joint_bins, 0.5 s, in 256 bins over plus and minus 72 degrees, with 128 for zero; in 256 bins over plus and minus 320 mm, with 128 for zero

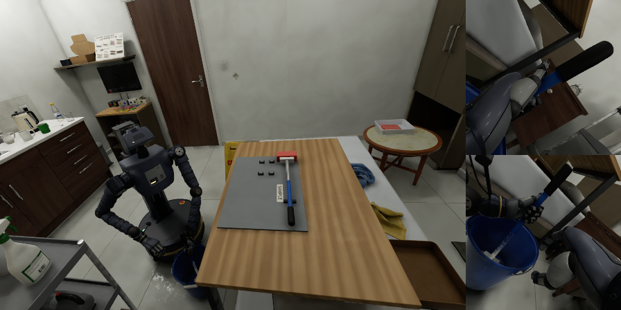R joints -43 24 -1 125 23 -20 -10, 335 -225 387, 39 8 -92, 86 32 39, 44, tips 15 17 124, 21 76 126, 3 76 125, -13 77 122, -27 79 109. L joints 29 -1 -91 44 68 60 71, 482 -158 419, 23 -93 28, -96 -27 -10, 0, tips 64 -97 78, 22 -39 61, 6 -39 52, -12 -37 47, -28 -35 52. Torso joints 332. Base. Camera 1406 -420 1583, -64 57 -51, 72 68 -14

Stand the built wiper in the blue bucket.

128 128 128 128 128 128 128 116 128 128 128 128 128 128 128 128 128 128 128 128 128 128 128 128 128 128 127 128 128 129 0 128 128 128 128 123 136 128 124 139 128 125 139 128 124 134 128 128 128 128
